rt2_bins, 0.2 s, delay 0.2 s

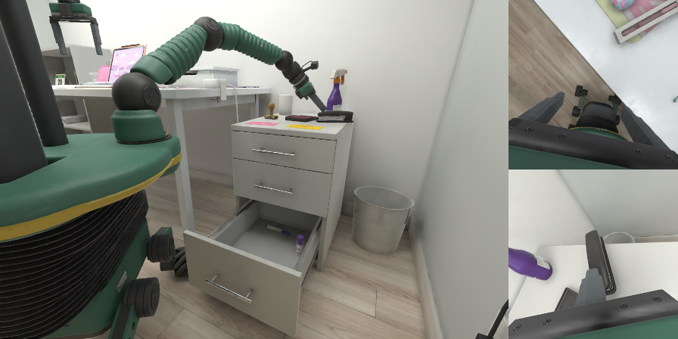R 405 -825 659, 8 -72 -69, -94 17 -29, 0. L 436 108 870, 0 -1 -100, 0 -100 1, 110. Base. Camera -564 -406 747, 93 -11 -34, -12 -99 0

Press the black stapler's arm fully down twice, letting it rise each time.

0 128 125 153 128 128 128 255 128 127 128 128 128 128 0 128 128 128
